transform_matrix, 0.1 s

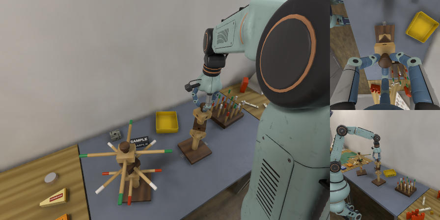R 390 -199 320, 0 -1 -100, 85 -52 1, 26, tips 0 -20 146, 19 10 146, -18 11 146. Base. Head -29 42. Camera 46 171 729, 65 -35 -67, -48 -88 0
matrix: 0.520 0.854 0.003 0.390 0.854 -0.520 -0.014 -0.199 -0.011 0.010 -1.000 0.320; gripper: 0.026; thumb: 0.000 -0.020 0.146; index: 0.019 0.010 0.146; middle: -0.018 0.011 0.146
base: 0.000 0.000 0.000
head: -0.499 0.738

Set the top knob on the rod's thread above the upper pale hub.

matrix: 0.861 0.508 0.007 0.390 0.508 -0.861 -0.013 -0.200 0.000 0.015 -1.000 0.319; gripper: 0.011; thumb: 0.000 -0.008 0.141; index: 0.004 0.001 0.139; middle: -0.006 0.003 0.140
head: -0.496 0.738
